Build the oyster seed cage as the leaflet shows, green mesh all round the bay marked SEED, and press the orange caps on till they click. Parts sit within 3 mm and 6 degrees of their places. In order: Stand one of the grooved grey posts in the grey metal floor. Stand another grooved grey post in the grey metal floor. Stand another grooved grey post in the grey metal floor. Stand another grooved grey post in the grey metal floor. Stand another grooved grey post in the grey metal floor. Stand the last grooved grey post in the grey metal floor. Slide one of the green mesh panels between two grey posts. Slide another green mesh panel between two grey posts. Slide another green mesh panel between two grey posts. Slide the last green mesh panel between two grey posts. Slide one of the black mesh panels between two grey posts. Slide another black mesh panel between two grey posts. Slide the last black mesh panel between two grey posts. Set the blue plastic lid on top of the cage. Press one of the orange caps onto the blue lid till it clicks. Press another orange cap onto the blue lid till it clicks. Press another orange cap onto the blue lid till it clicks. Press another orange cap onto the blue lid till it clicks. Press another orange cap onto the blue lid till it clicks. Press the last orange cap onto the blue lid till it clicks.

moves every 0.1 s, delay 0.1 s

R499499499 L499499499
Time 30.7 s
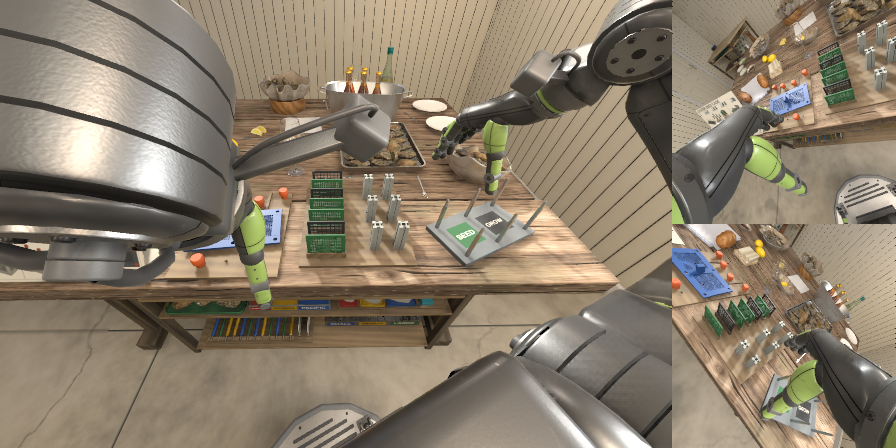C545 R555554342500600499457501590096t515488623i521606624m504606625r487607622l472604602e621552295 L477554296500600500542500409096t515512623i521394624m504394625r487393622l472396602e412502263

hold
Ri501500500r500489501l500498501
Ri502500500m501500500r500458494l502476507
Rm502500500r502436467l506446496
Rm502500500r503447447l507438468
Ri501500500r502475452l504460454
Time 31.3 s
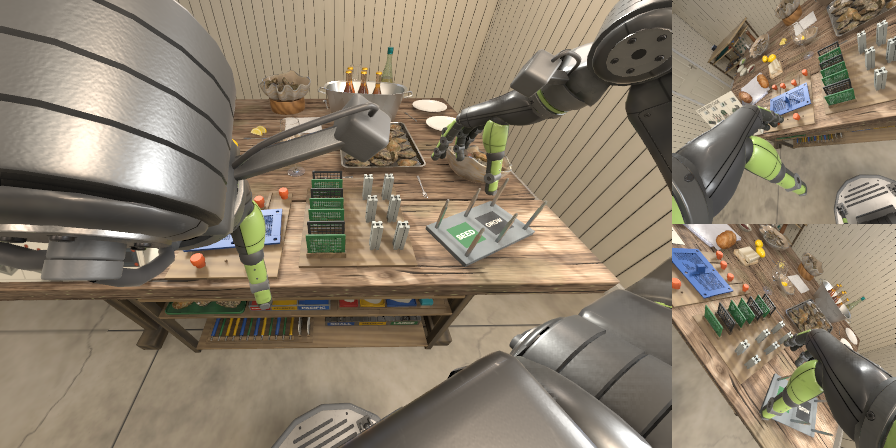C545 R555554342500600499457501590096t515488623i523605624m505606625r488565615l474579609e621552295 L477554296500600500542500409096t515512623i521394624m504394625r487393622l472396602e412502263

hold
Rl501500485
Rt500501500i500499500m500499500r500500497l501500494
Rt500512501i500485501m500488500l501500496 L494500498
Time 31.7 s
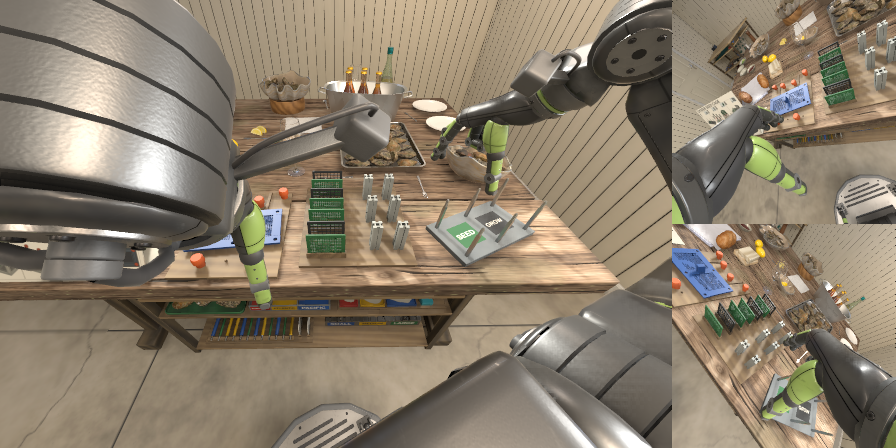C545 R555554342500600499457501590096t515488623i524605624m506606625r490540567l478539564e621552295 L477554296500600500542500409096t515512623i521394624m504394625r487393622l472396602e412502263

L486499495
Rt500514501i500487500m500488500 L475499492
Rt500512500i500489500m500488500 L463499488
Rt500513500i500488500m500488500 L454499485
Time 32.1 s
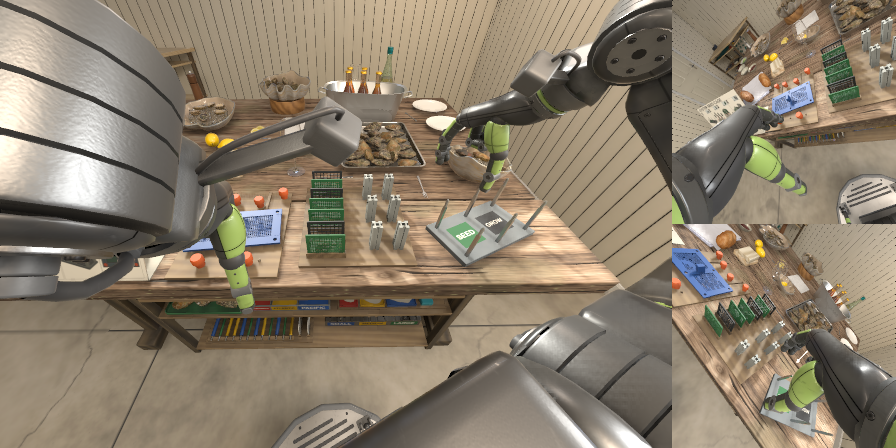C545 R555554342500600499457501590078t515500624i524591625m506595625r490540566l479539560e620552295 L471554294500600500543500409096t515512623i521394624m504394625r487393622l472396602e406503260

Rt500513500i500488500m500488500 L451499484
Rt500511500i500495500m500488500 L451499484e460521458
Rt500503500i500495500m500495500 L451499484e464523453
Rt500502500m500495500 L451499484e467526450
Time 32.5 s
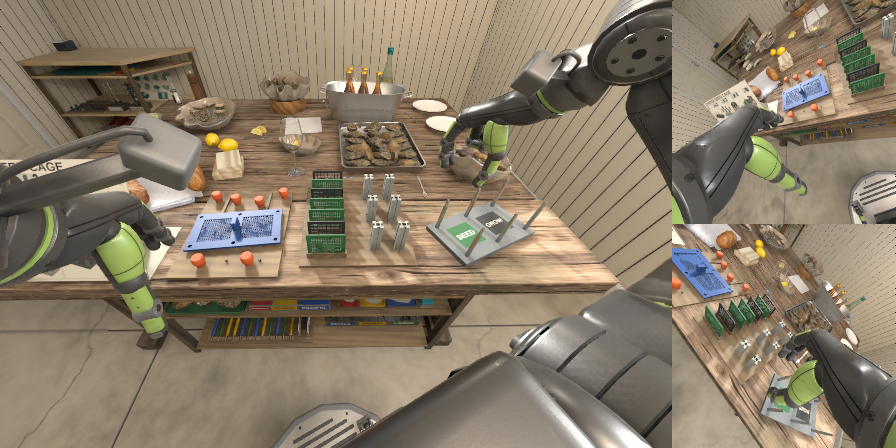C545 R555554342500600499457501590049t515515624i524578625m506580625r490540566l479539560e621552295 L451554288500600500542500409096t515512623i521394624m504394625r487393622l472396602e388512244

Rt500499500i500499500m500499500 L451499485
Rt500508499i500497499m500495499r500500499l500500499 L450498485
Rt500501500i500499500m500499500r500500501l501500500 L450499484
Rt500508499i500496500m500496499r500500499l500500499 L450499484501500500500
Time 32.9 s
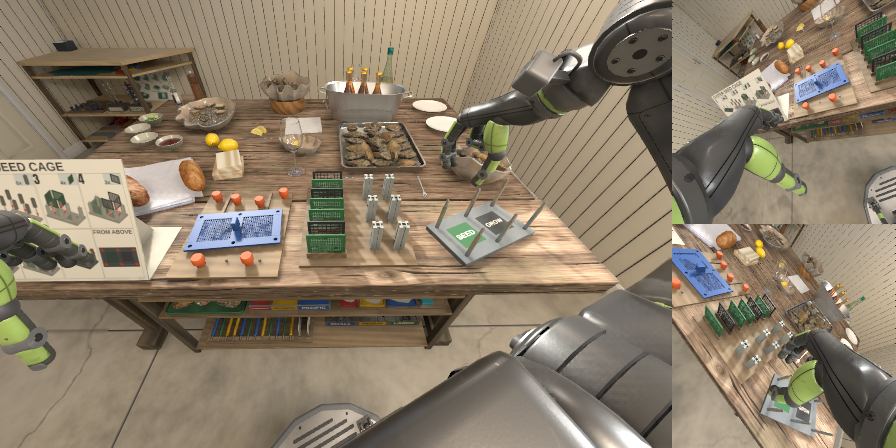C545 R556554342500600499457501590043t515517624i524575625m506575625r490540565l479539560e621552295 L430554281500600499542499409096t515512623i521394624m504394625r487393622l472396602e376525221

Rt500499500i500501500m500501500r500500501l500500501 L450499485
Rt500499500i500501500 L450499484
L451498485
Rl501500500 L451499485
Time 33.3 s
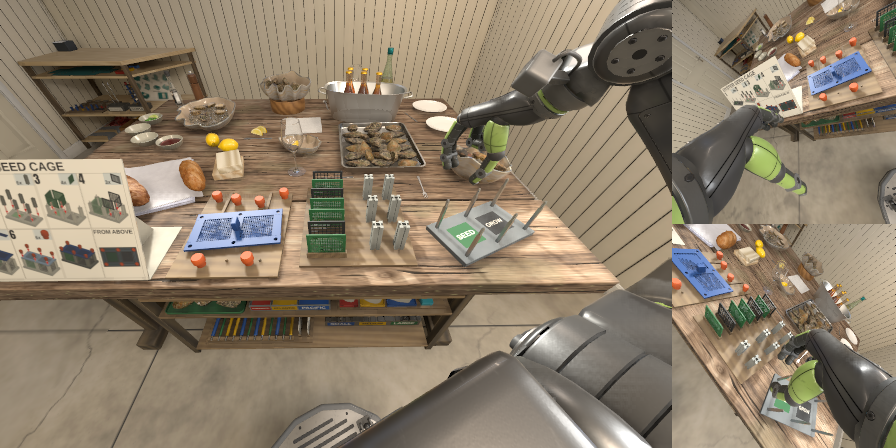C545 R556554342500600499457501590038t515520624i524574625m506574625r490540566l478539560e621552295 L408554274501600500542500409096t515512623i521394624m504394625r487393622l472396602e373539199

L451499485
L452499485
L454499486
L463499489
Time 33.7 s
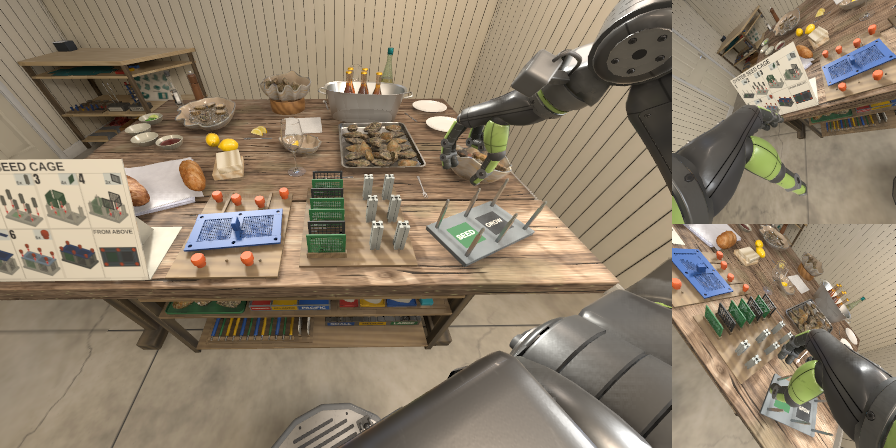C545 R556554342500600499457501590041t515519624i524575625m506575625r490540566l479539560e621552295 L384553267501600500542500409096t515512623i521394624m504394625r487393622l472396602e378547182

L474500492
L485500496
L494499499
hold
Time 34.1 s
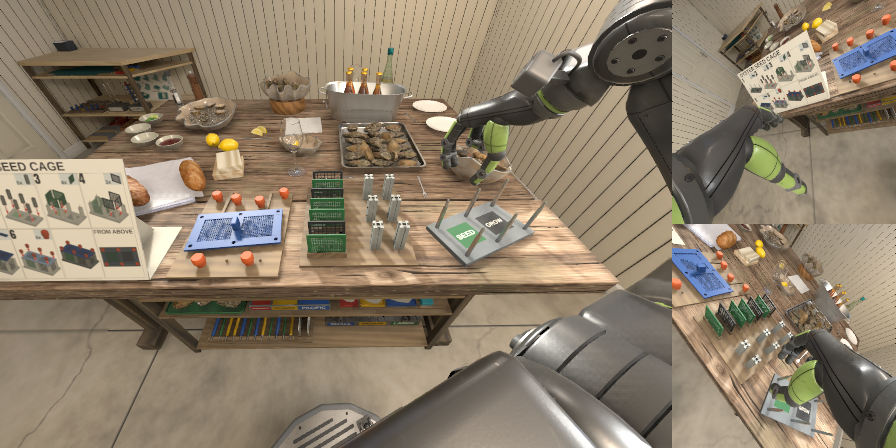C545 R556554342500600499457501590041t515519624i524575625m506575625r490540566l479539560e621552295 L374553264501600500542500409096t515512623i521394624m504394625r487393622l472396602e379549180

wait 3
L500499501
hold
L500499501
hold
hold
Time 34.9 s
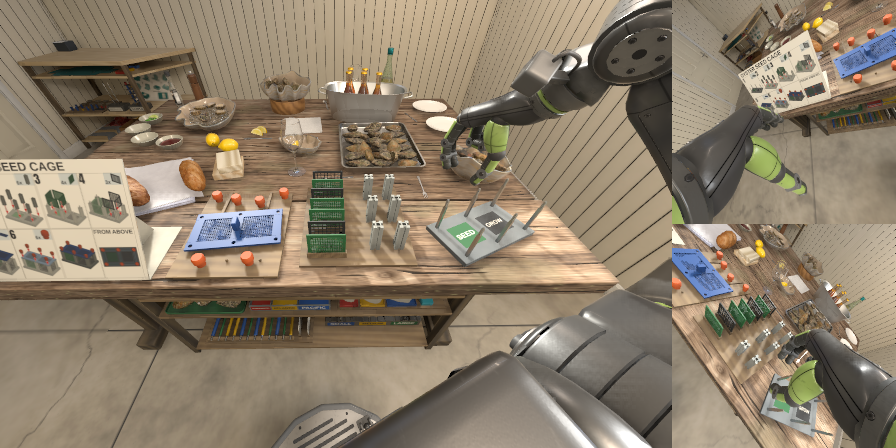C545 R556554342500600499457501590041t515519624i524575625m506575625r490540566l479539560e621552295 L374553264500600500542500409096t515512623i521394624m504394625r487393622l472396602e379548180

B500500499
B503501492
B508502481
B514504468
B519505456
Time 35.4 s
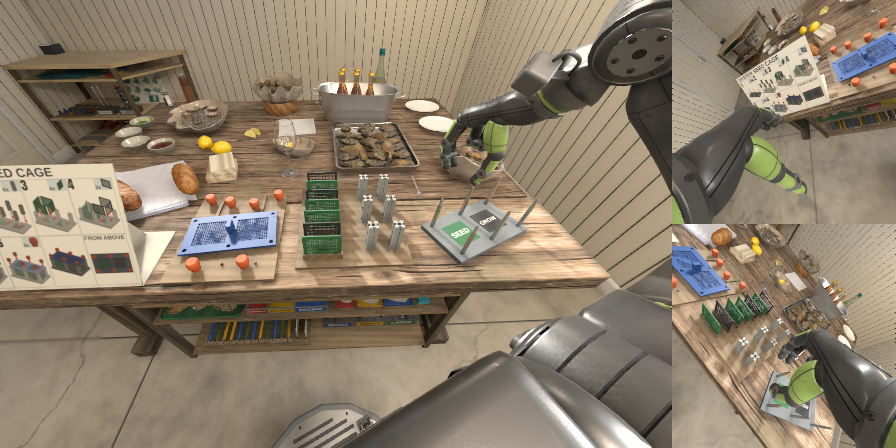C544 R555554342500600500457500590041t515519624i524575625m506575625r490540566l479539560e620552297 L374553264500600501542500409096t515512623i521394624m504394625r487393622l472396602e379548179

B524506446
B527506438
B529507431
B531507427
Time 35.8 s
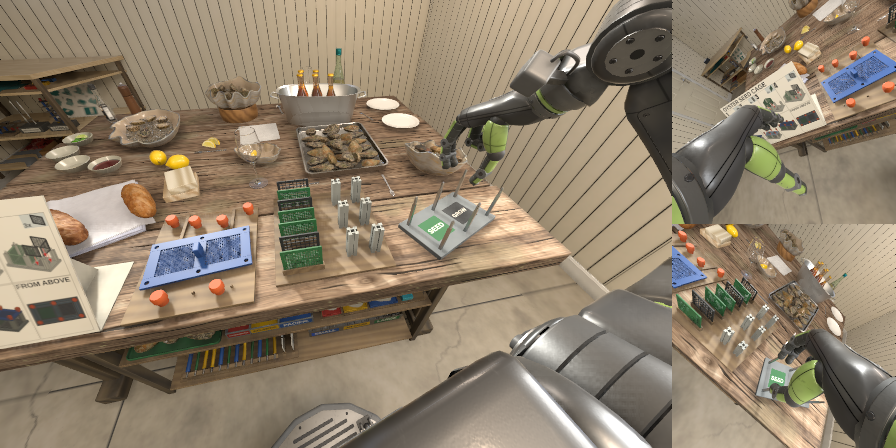C545 R556554342500600499457501590041t515519624i524575625m506575625r490540566l479539560e621552298 L374553264500600500542500409096t515512623i521394624m504394625r487393622l472396602e381548176

B532507425
B532507426
B531507429
B528507435
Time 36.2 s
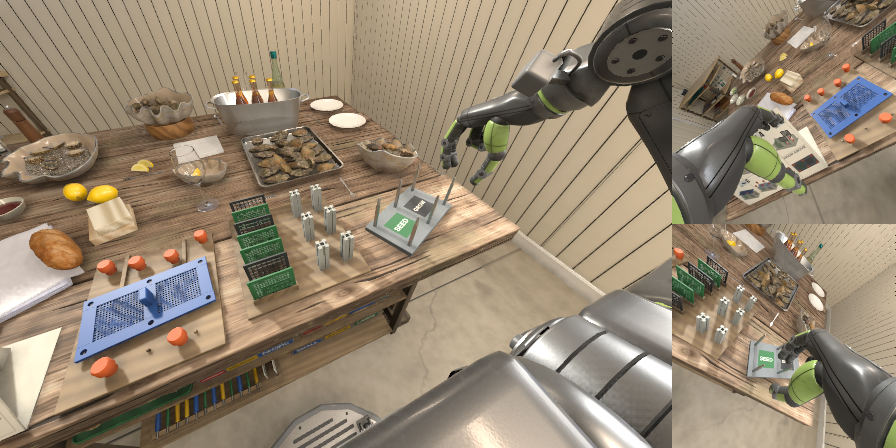C545 R556554342500600499457501590041t515519624i524575625m506575625r490540566l479539560e621552297 L374553264500600500542500409096t515512623i521394624m504394625r487393622l472396602e381548175

B525506441
B521505450
B517504461
B511503474
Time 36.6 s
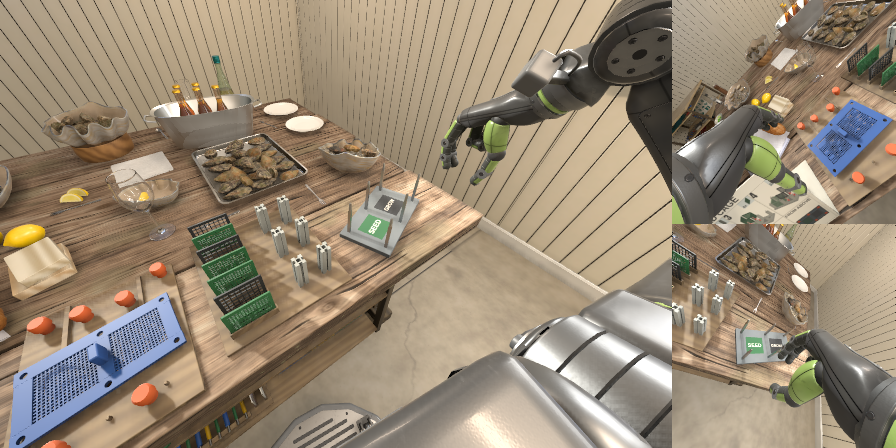C545 R556554342500600499457501590041t515519624i524575625m506575625r490540566l479539560e621552296 L374553264500600500542500409096t515512623i521394624m504394625r487393622l472396602e380548177

B506502486
hold
hold
hold
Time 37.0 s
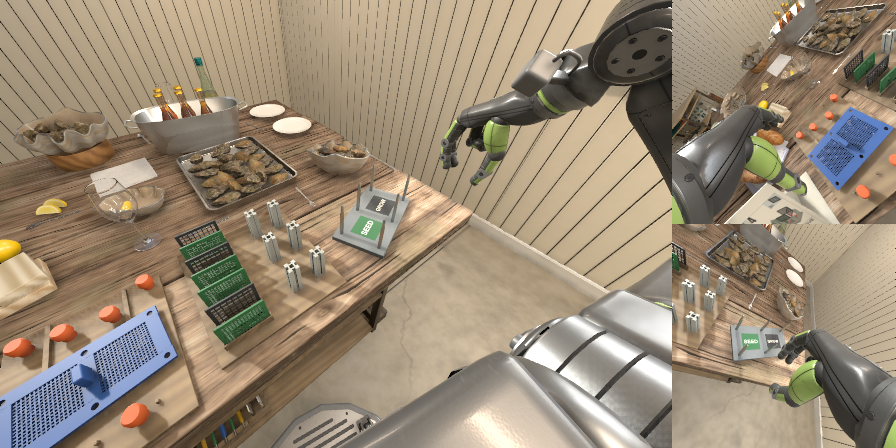C545 R556554342500600499457501590041t515519624i524575625m506575625r490540566l479539560e621552295 L374553264500600500542500409096t515512623i521394624m504394625r487393622l472396602e379548180

hold
hold
hold
hold
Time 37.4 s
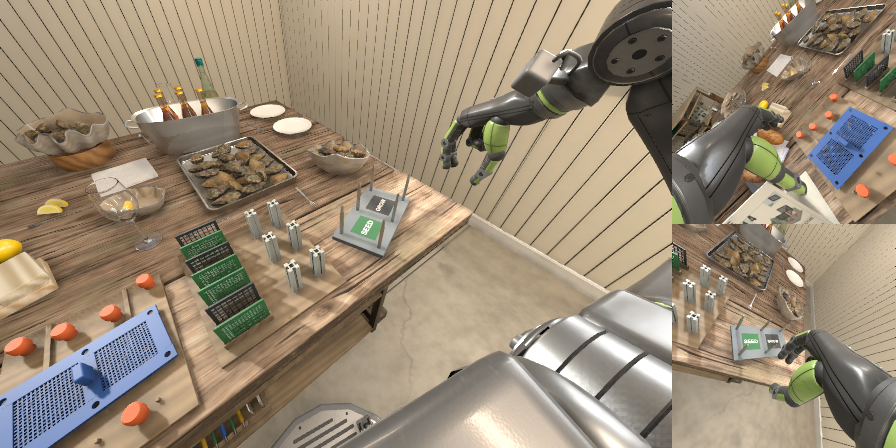C545 R556554342500600499457501590041t515519624i524575625m506575625r490540566l479539560e621552295 L374553264500600500542500409096t515512623i521394624m504394625r487393622l472396602e379548180

R500501500500499500500
R500503501499498501500
R499504501498498501500
R499505502498497501500
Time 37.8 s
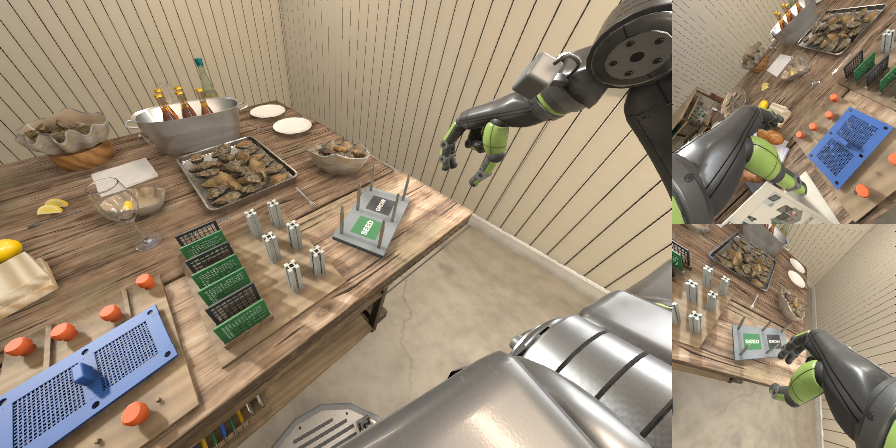C545 R556555342499600498455501589041t515519624i524575625m506575625r490540566l479539560e621553295 L374553264500600500542500409096t515512623i521394624m504394625r487393622l472396602e379548180

R499507502498496501500
R498509502498496502500e499510500
R497510502498495502500e498512502
R495511503497493503500e498511502
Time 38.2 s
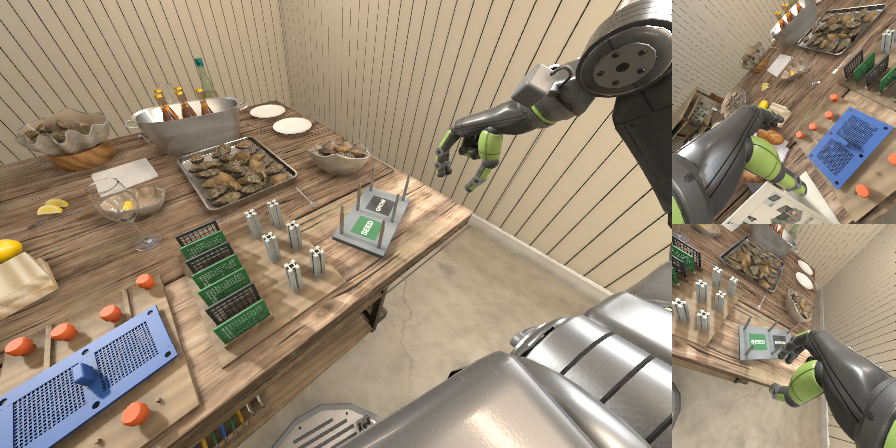C545 R555558343497600495450503587041t515519624i524575625m506575625r490540566l479539560e621555295 L374553264500600500542500409096t515512623i521394624m504394625r487393622l472396602e379549180

R494513503497492503500e498514502
R492514503497491504500e497513502
R490514503497490504500e496514504
R487515503497489504500e494516507
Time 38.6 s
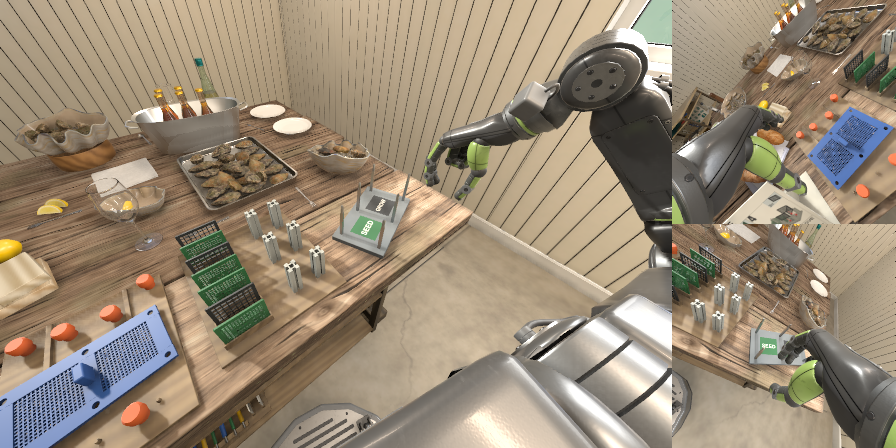C545 R551565344493599489438504578041t515519624i524575625m506575625r490540566l479539560e620562296 L374553264500600500542500409096t515512623i521394624m504394625r487393622l472396602e379548180

R484516502497488505500e493517507
R481516502498487506500e492516507
R478516502499486506500e491516509
R475515501499485506500e488517512
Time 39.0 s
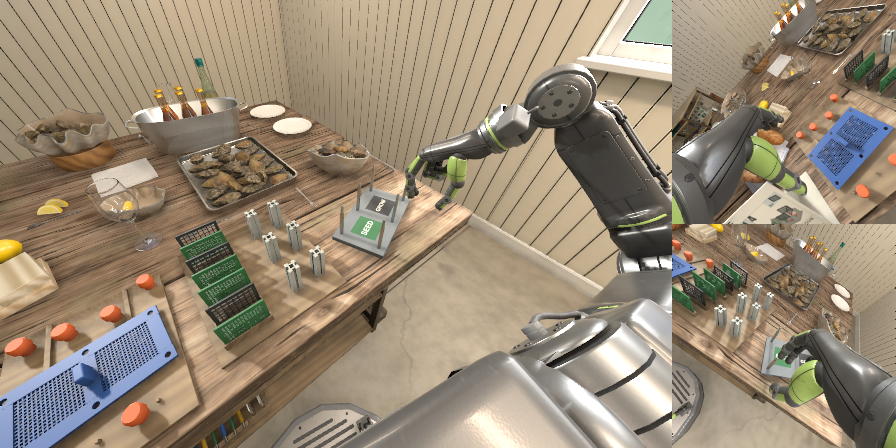C545 R544571344488598484425502566041t515519624i524575625m506575625r490540566l479539560e617567299 L374553264500600500542500409096t515512623i521394624m504394625r487393622l472396602e379548180

R473514500499485506500e486515514
R469513499500484506500e485513515
R466512498500483506500e484511517
R465511497501482506500e482510518
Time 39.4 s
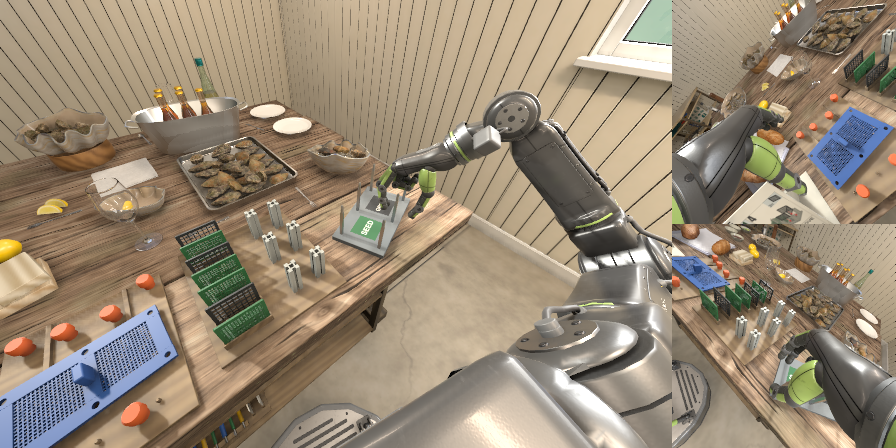C545 R532577343484596479412495547041t515519624i524575625m506575625r490540566l479539560e611573305 L374553264500600500542500409096t515512623i521394624m504394625r487393622l472396602e379548180

R464510495502482506500e481508518
R463509493502482505500e480505519
R462508491503482505500e480502519
R463507490503482504500e480499519
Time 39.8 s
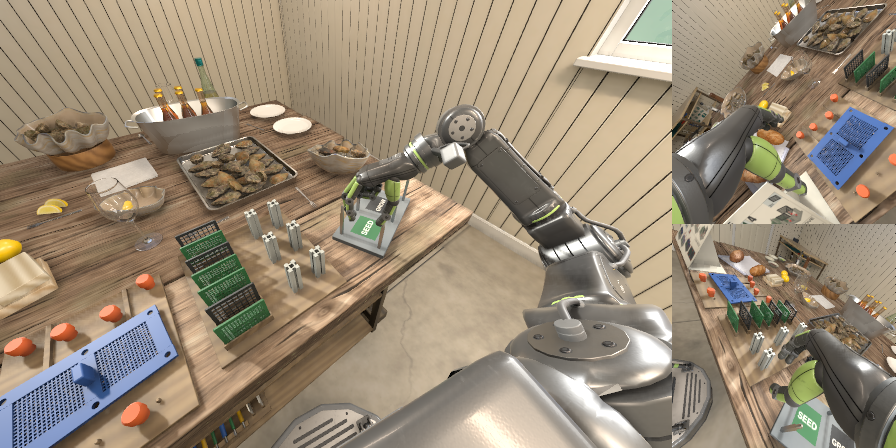C545 R516582341483596477403487520041t515519624i524575625m506575625r490540566l479539560e603577313 L374553264500600500542500409096t515512623i521394624m504394625r487393622l472396602e379548180

R464507489504482503500e478496520
R465507488505482503500e479493519
R468506487505483502500e480491518
R471506488505484501500e480489517
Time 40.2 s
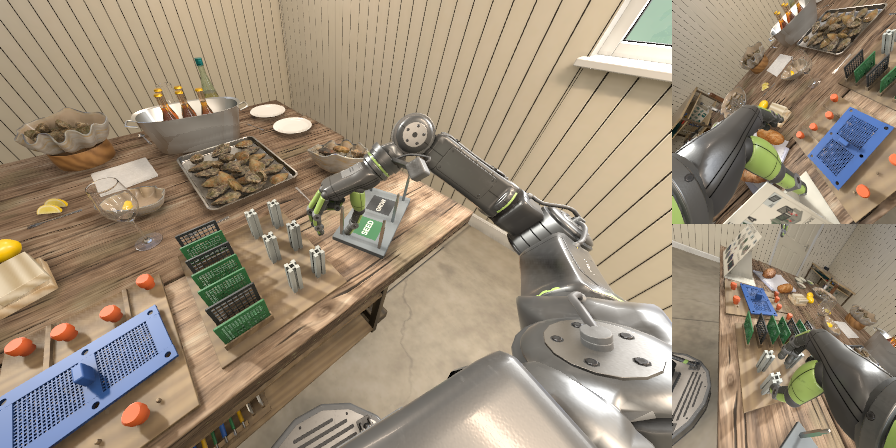C545 R500585336484596478402482492041t515519624i524575625m506575625r490540566l479539560e593575322 L374553264500600500542500409096t515512623i521394624m504394625r487393622l472396602e379548180

R473507488505485501500e480487516
R476507488506486500500e482486514
R480508489506487499500e482485513
R483508491506487499500e482482512
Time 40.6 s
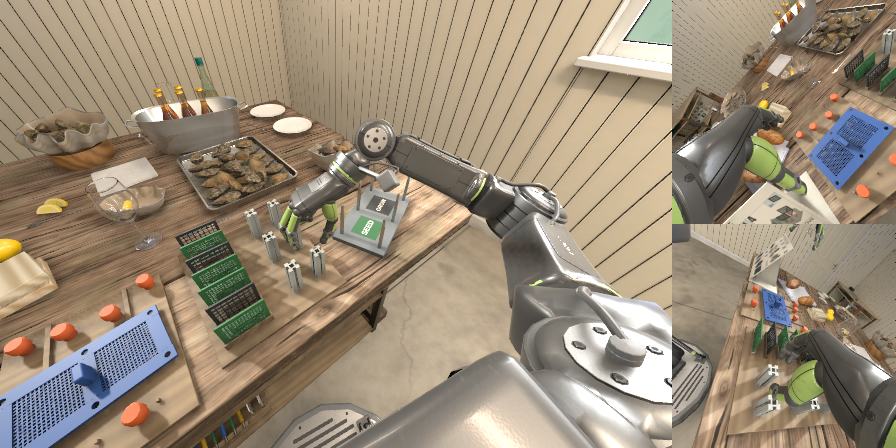C545 R488589330490598484407485466041t515519624i524575625m506575625r490540566l479539560e582568331 L374553264500600500542500409096t515512623i521394624m504394625r487393622l472396602e379548180

R485508492506489499500e484483510
R488507494506490498500e487485508
R491507495505491498500e488484507
R493506496505492498500e489484506
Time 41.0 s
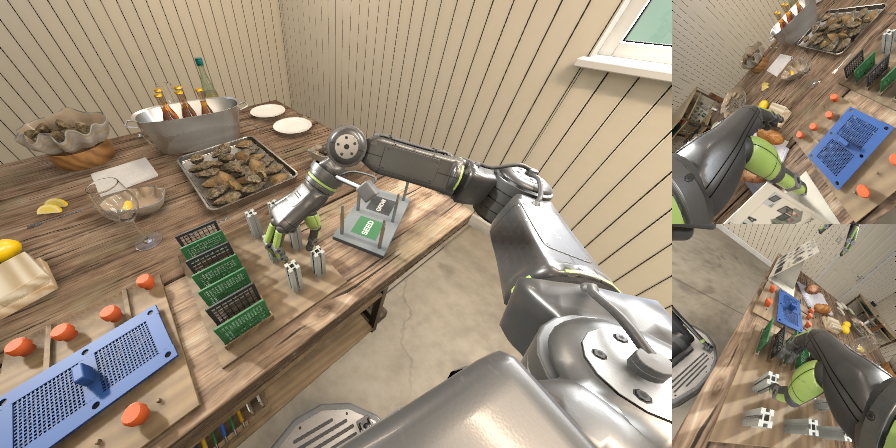C545 R482593328494599490413490452041t515519624i524575625m506575625r490540566l479539560e577562334 L374553264500600500542500409096t515512623i521394624m504394625r487393622l472396602e379548180

R495506498505493498500e490485505
R497506499505494498500e490487504
R498505499504495498500e492489503
R499503500503496499500e495490502
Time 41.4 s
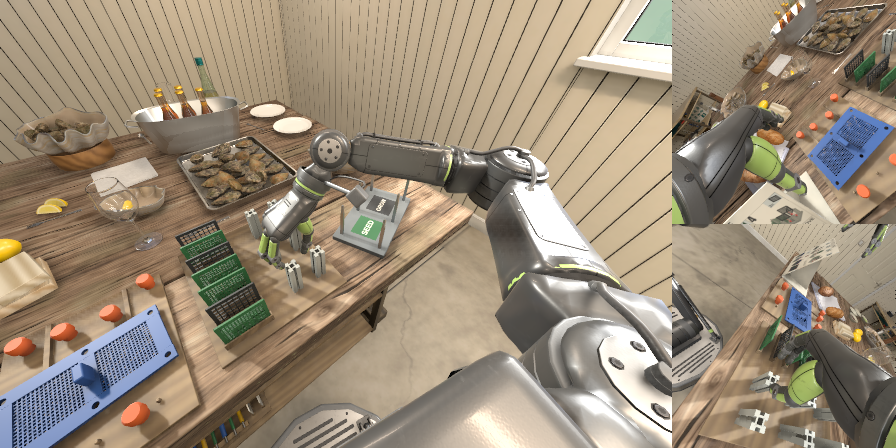C545 R480596327498600497418497442041t515519624i524575625m506575625r490540566l479539560e572555336 L374553264500600500542500409096t515512623i521394624m504394625r487393622l472396602e379548180

R500502500502497499500
R500502500502498499500
Re497494501
hold
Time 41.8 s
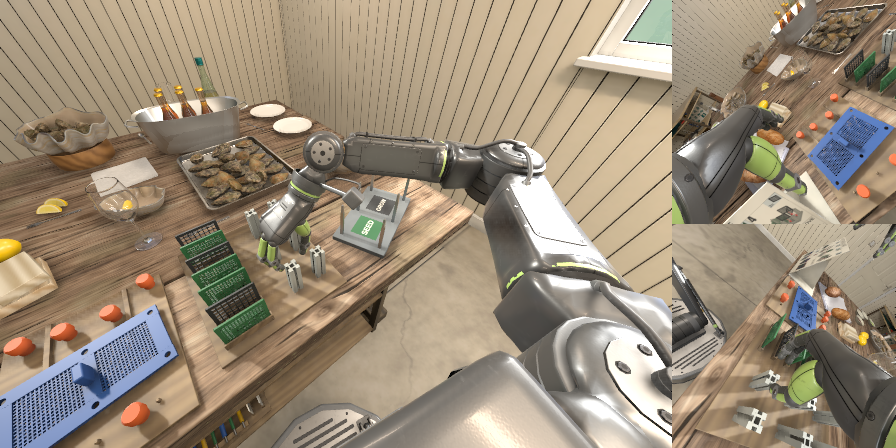C545 R479597328500600500421500439041t515519624i524575625m506575625r490540566l479539560e570553337 L374553264500600500542500409096t515512623i521394624m504394625r487393622l472396602e379548180

hold
hold
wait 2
R503499499
hold
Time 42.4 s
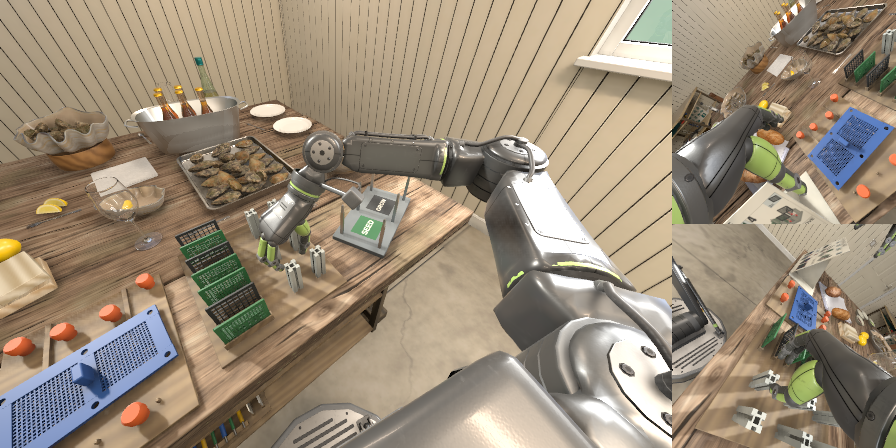C545 R479597328500600500421500439041t515519624i524575625m506575625r490540566l479539560e570551337 L374553264500600500542500409096t515512623i521394624m504394625r487393622l472396602e379548180

hold
hold
R501504502
R500510504
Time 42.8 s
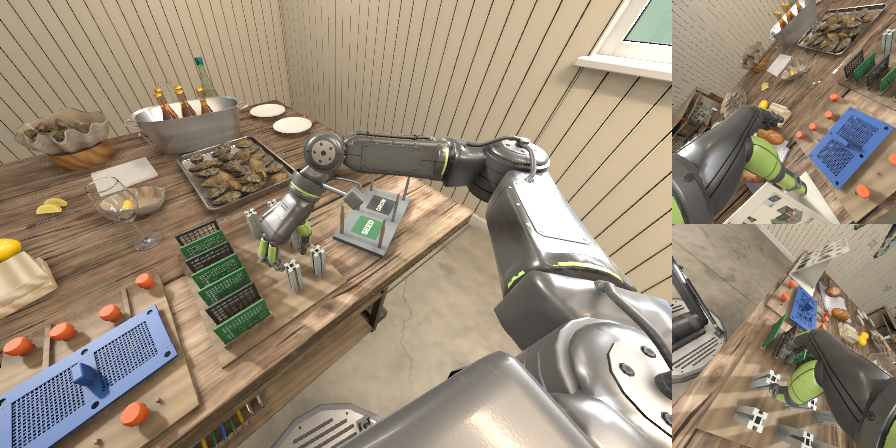C545 R480597328500600500421500439041t515519624i524575625m506575625r490540566l479539560e570551337 L374553264500600500542500409096t515512623i521394624m504394625r487393622l472396602e379548180

R499517505
R499521506
R500522504
R501520502t500505500i500496500m500496500
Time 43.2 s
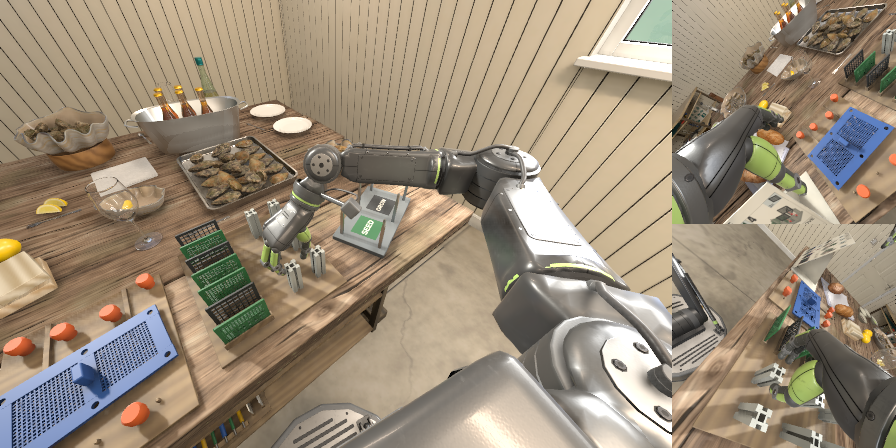C545 R479605330500600500421500439041t515519624i524575625m506575625r490540566l479539560e569555337 L374553264500600500542500409096t515512623i521394624m504394625r487393622l472396602e379548180

R501517500
R501513499i500496500m500496500
R502507500t500503500i500496500m500496500
Rt500503500i500496500m500496500
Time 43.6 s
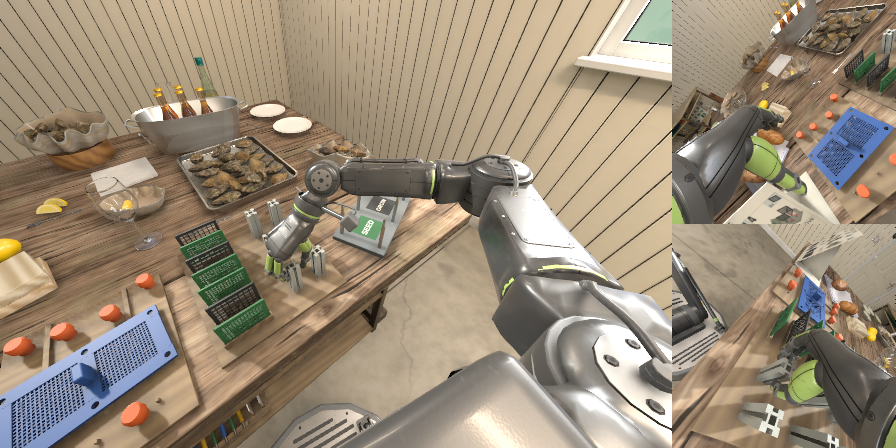C545 R479612330500600500421500439032t515524624i524570625m506571625r490540566l479539560e569559337 L374553264500600500542500409096t515512623i521394624m504394625r487393622l472396602e379548180

Rt500503500i500496500m500496500
Rt500503500i500496500m500496500
Rt500503500i500496500m500496500
Rt500504500i500495500m500496500
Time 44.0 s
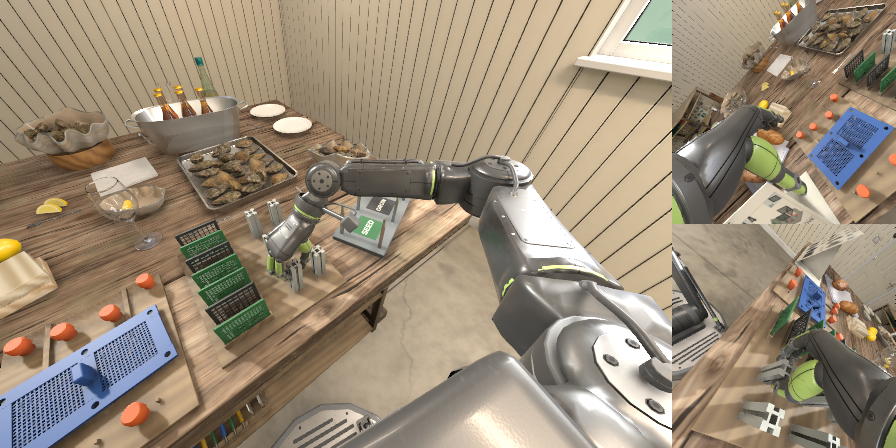C545 R479612330500600500421500439025t515527624i524566625m506566625r490540566l479539560e569559337 L374553264500600500542500409096t515512623i521394624m504394625r487393622l472396602e379548180

Rt500503500i500499500m500499500
Rt501511497i499496498m500497498r500501498l500500498
R501498500t501518494i499493497m500493496r500500497l500500497
R501491499t502519494i499491497m500492496l501500497
R501481499i499489497m500491497r500500497l501500497
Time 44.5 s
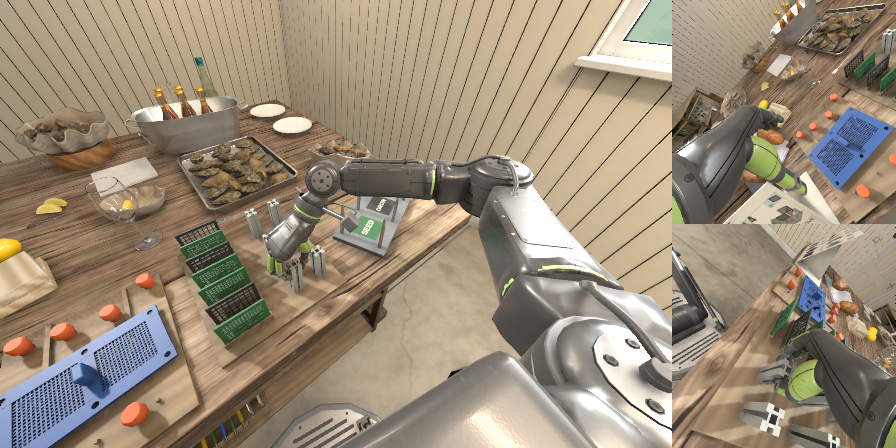C545 R479612330500600500421500439021t516529624i523565625m506565625r490540564l479539558e569559337 L374553264500600500542500409096t515512623i521394624m504394625r487393622l472396602e379548180

R501471500t501517495r500500497e501485501
R501463500l500500498e501482501
R501455499r500500497l500500498e500480501
R501450499e498477501 Le500500500
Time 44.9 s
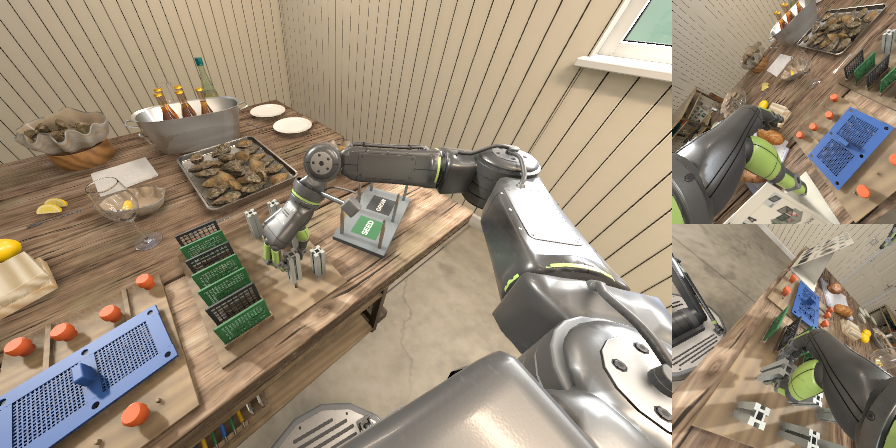C545 R479601330500600500421500439021t515529624i524565625m506565625r490540561l479539555e569554337 L374553264500600500542500409096t515512623i521394624m504394625r487393622l472396602e379548180

R502452501500501500500r500501497l500501498
R504459504500504500500
R508469510500509500500
R512479517500513500500r500501498l500501498
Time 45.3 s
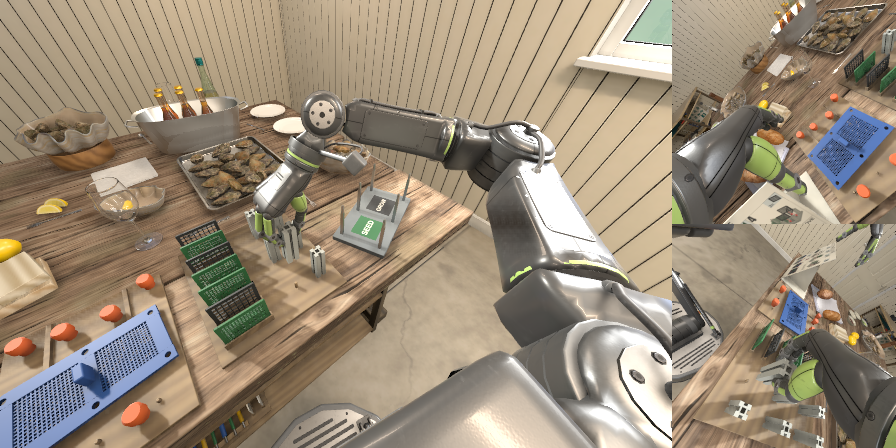C545 R479581331500600500419500441021t515529624i524565625m506565625r490540558l479540553e569545337 L374553264500600500542500409096t515512623i521394624m504394625r487393622l472396602e379548180

R514489521500516500500
R514496522500518500500
R514499522500518501500r499502499l500501499e519497493
R514499521500518501500e517495493
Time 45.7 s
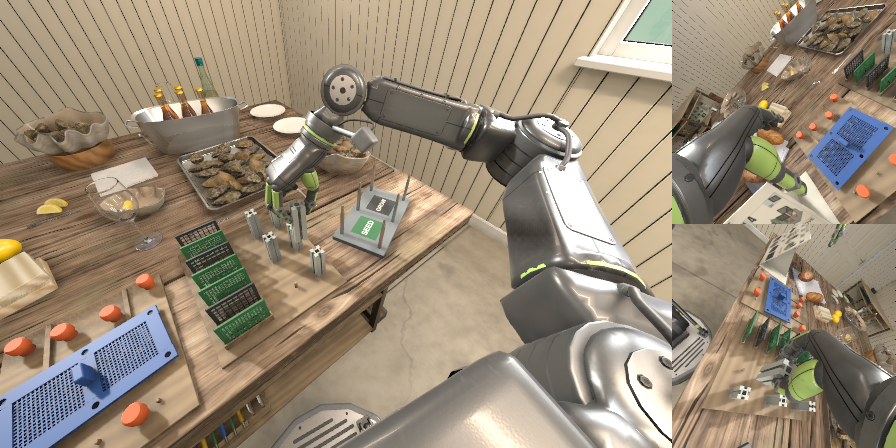C545 R484576340500600500408500462021t515529624i524565625m506565625r490541556l478541551e576543335 L374553264500600500542500409096t515512623i521394624m504394625r487393622l472396602e379548180

R514499521501518500500
R514499521501518500500
R515499522500518500500
R515499522500518501500
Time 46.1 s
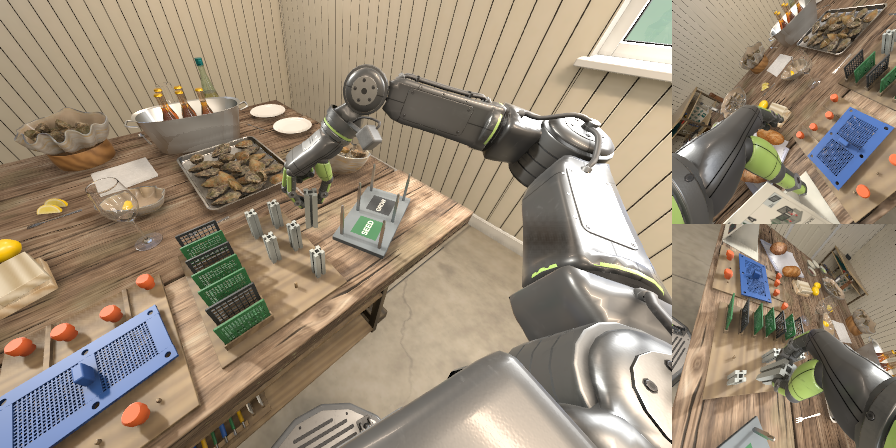C545 R490576349500600500401500488021t515529624i524565625m506565625r490543556l478542551e583541332 L374553264500600500542500409096t515512623i521394624m504394625r487393622l472396602e379548180

R514499522501518501500
R514498521501518500500
R514498521500518500500
R514499521500518500500
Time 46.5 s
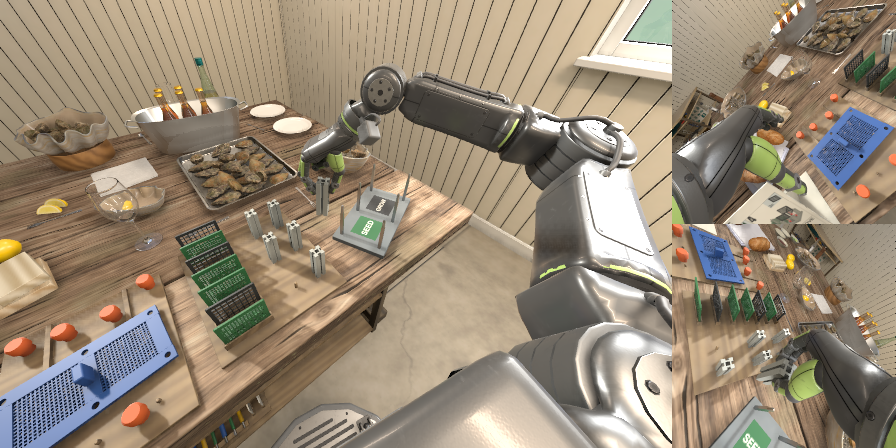C545 R496576359500600500401500516021t515529624i524565625m506565625r490543556l478542551e588541329 L374553264500600500542500409096t515512623i521394624m504394625r487393622l472396602e379548180

R514499521500518500500
R514499522501518500500t502518495m499491497e505494496
R514499522501518500500
R514498521501518501500
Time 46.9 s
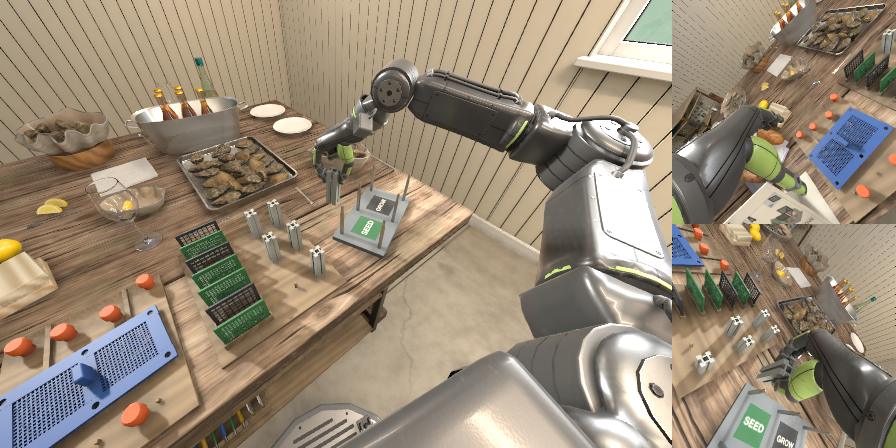C545 R502576369500600500410500543021t515529624i524565625m506565625r490543556l478542551e590540328 L374553264500600500542500409096t515512623i521394624m504394625r487393622l472396602e379548180

R514498521500518500500
R514498522500518500500
R513499521501517500500
R514499521501518500500
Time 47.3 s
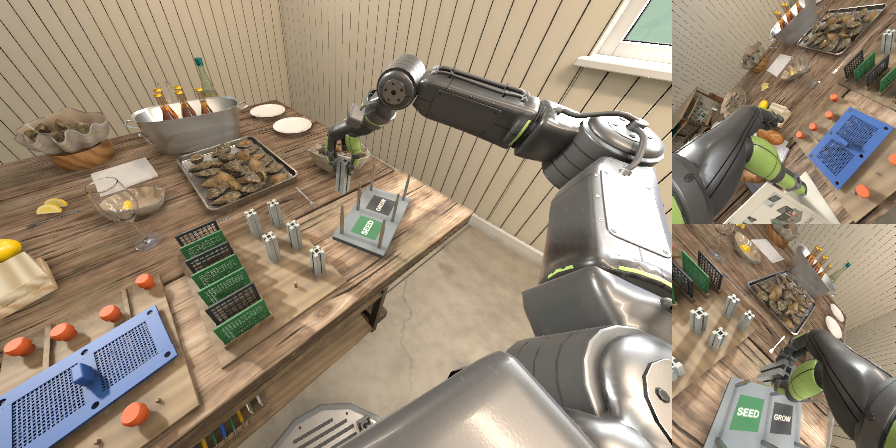C545 R507576379500600500425500566021t515529624i524564625m506564625r490543556l478542551e591539327 L374553264500600500542500409096t515512623i521394624m504394625r487393622l472396602e379548180

R514499521501518500500
R514498521500518500500
R513498521500518500500
R514499522501518500500
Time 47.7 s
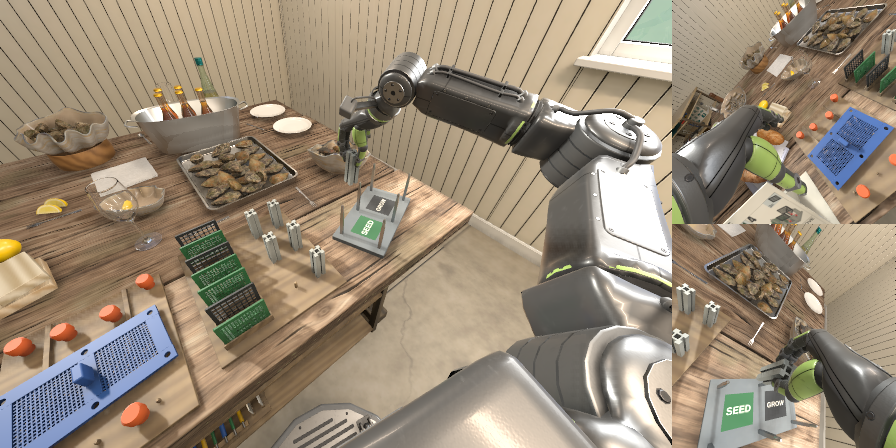C545 R513576389500600500446500584021t515529624i524564625m506564625r490543556l478542551e590539328 L374553264500600500542500409096t515512623i521394624m504394625r487393622l472396602e379548180

R514499521501518500500
R514499521501518500500e492493503
R513498521501518500500e490493504
R513497521501518501500
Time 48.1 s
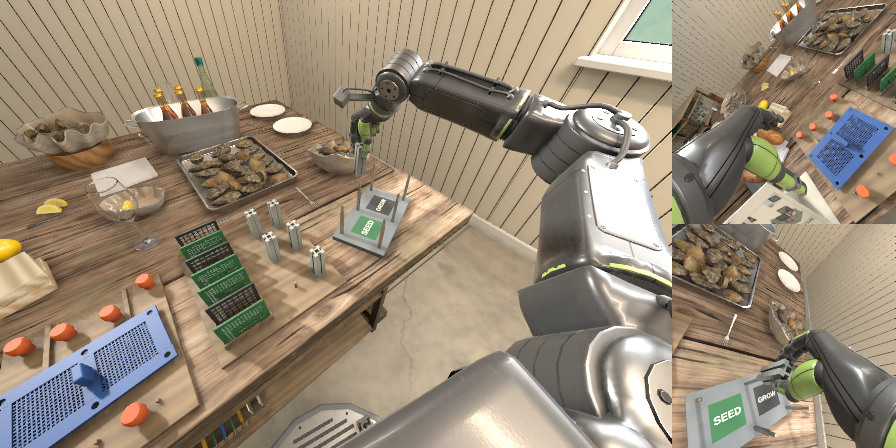C545 R519576398500600501471500596021t515529624i524564625m506564625r490543556l478542551e587537329 L374553264500600500542500409096t515512623i521394624m504394625r487393622l472396602e379548180

R514499521500518500500
R514499521500517500500
R514499521501517500500
R514499521501518500500
